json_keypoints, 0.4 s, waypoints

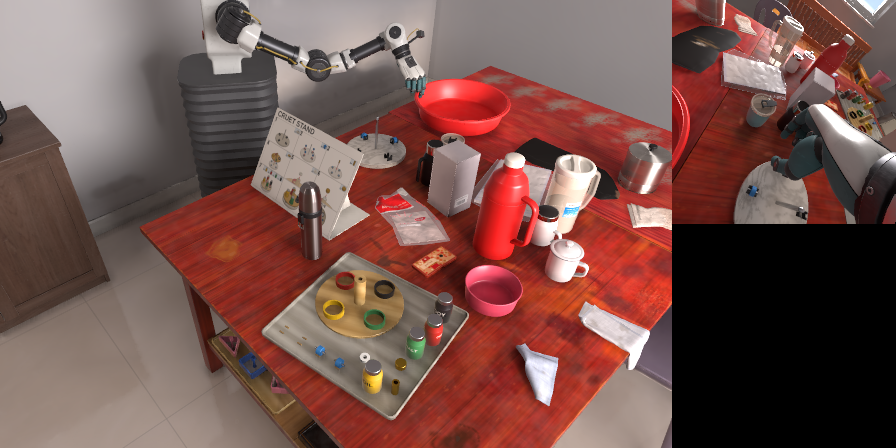R 665 -322 255, 12 5 -99, 36 -93 0, 19, tips 15 23 124, 15 71 125, 6 44 74, -10 40 65, -21 40 59. Base. Camera 76 -2062 1124, 12 76 -64, 99 -16 0
{"arm": {"points": [650.4, -328.1, 374.0, 657.7, -304.2, 255.0, 671.6, -340.6, 254.9], "thumb": [14.8, 23.1, 124.2], "index": [15.5, 70.7, 125.2], "middle": [6.4, 43.5, 74.1], "ring": [-9.5, 39.9, 65.3], "little": [-21.5, 39.8, 58.6]}, "base": [0.0, 0.0, 0.000]}

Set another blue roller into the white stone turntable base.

{"arm": {"points": [664.2, -347.3, 436.7, 677.2, -320.5, 318.8, 692.3, -356.9, 318.8], "thumb": [14.9, 23.3, 124.2], "index": [15.4, 70.5, 125.2], "middle": [5.7, 43.7, 73.9], "ring": [-9.5, 39.9, 66.3], "little": [-21.5, 38.8, 59.7]}}
